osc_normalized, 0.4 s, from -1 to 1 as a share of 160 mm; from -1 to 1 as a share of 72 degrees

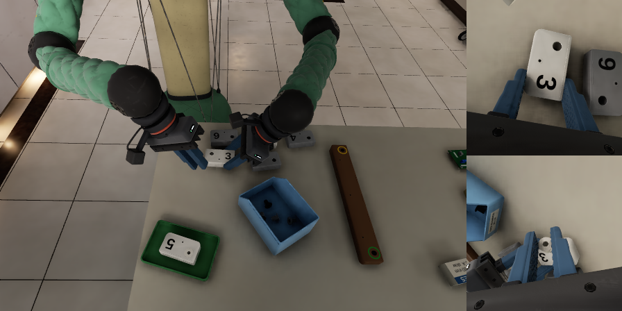R 932 40 71, 15 45 -88, -37 -80 -47, 16. L 885 119 17, -11 -56 -82, -98 18 0, 41. Camera 1284 53 569, -59 11 -80, 13 99 4

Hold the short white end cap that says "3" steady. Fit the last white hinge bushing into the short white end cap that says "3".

[-0.139, 0.045, 0.013, 0.035, -0.285, 0.299, 1.00, 0.000, -0.002, 0.000, 0.000, 0.000, 0.000, 0.98]
